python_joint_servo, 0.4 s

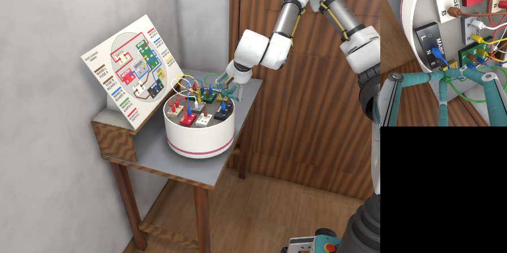R joints 148 36 -121 134 96 -92 137, 548 -214 959, 31 -44 -84, 53 -65 54, 6, tips 0 -6 197, 10 4 198, -10 4 198. Torso joints 198. Base. Camera 339 714 1553, 29 -73 -61, -94 -32 -7
arm.servo_j([2.586, 0.634, -2.104, 2.340, 1.683, -1.609, 2.398])
arm.gripper.move(0.006)
arm.move_thumb(0.000, -0.006, 0.197)
arm.move_index(0.010, 0.004, 0.198)
arm.move_middle(-0.010, 0.004, 0.198)
torso.move(0.198)
base.move(0.000, 0.000, 0.000)

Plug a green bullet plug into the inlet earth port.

arm.servo_j([2.573, 0.626, -2.107, 2.325, 1.669, -1.603, 2.396])
arm.gripper.move(0.000)
arm.move_thumb(0.000, 0.002, 0.194)
arm.move_index(-0.007, -0.004, 0.191)
arm.move_middle(0.007, -0.005, 0.191)
